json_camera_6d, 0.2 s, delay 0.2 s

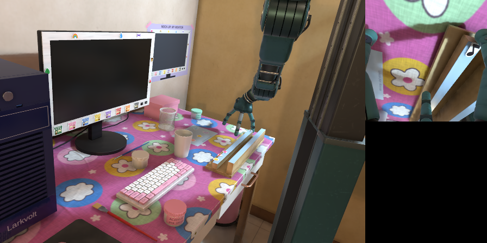R 276 35 1392, -19 94 30, 69 34 -64, 148, tips 0 -84 152, 73 42 152, -73 42 153. Base. Camera 548, 11 -93 -36
{"arm": {"position": [0.276, 0.035, 1.392], "rotation": [0.700, -0.083, 0.710, 0.689, 0.342, -0.639], "gripper": 0.148, "thumb": [0.000, -0.084, 0.152], "index": [0.073, 0.042, 0.152], "middle": [-0.073, 0.042, 0.153]}, "base": [0.000, 0.000, 0.000]}

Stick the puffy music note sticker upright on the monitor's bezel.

{"arm": {"position": [0.278, 0.035, 1.394], "rotation": [0.700, -0.083, 0.710, 0.689, 0.343, -0.639], "gripper": 0.148, "thumb": [0.000, -0.084, 0.152], "index": [0.072, 0.041, 0.152], "middle": [-0.073, 0.042, 0.153]}, "base": [0.000, 0.000, 0.000]}
